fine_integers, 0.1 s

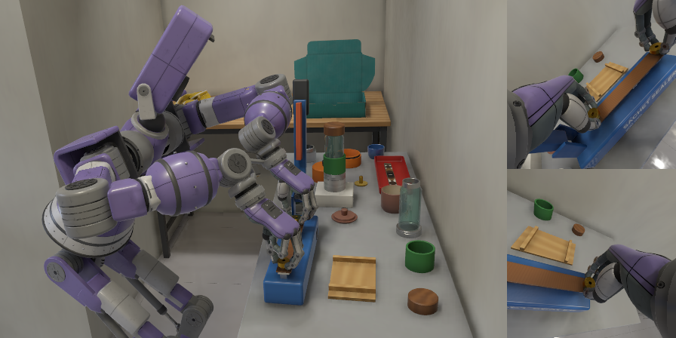R 546 -265 101, 0 1 -100, 97 -23 -1, 19, tips 14 29 124, 25 63 126, 6 63 125, -10 41 58. L 523 -65 101, -1 1 -100, -99 17 1, 19, tips 16 -30 125, 24 -64 125, 6 -63 125, -10 -41 58. Base. Camera 827 -1176 682, -32 87 -37, 95 32 -6
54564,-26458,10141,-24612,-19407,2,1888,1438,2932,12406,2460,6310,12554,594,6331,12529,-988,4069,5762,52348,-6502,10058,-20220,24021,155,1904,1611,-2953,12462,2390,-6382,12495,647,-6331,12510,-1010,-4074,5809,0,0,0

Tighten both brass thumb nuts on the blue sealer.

54637,-26515,10113,-27222,-15707,-34,407,1608,4205,12074,2305,5563,12344,585,5640,12234,-985,4110,5685,52456,-6562,10045,-16650,26684,-11,409,1648,-4476,12047,2292,-5808,12333,631,-5672,12278,-1009,-4157,5694,-2,-10,-1
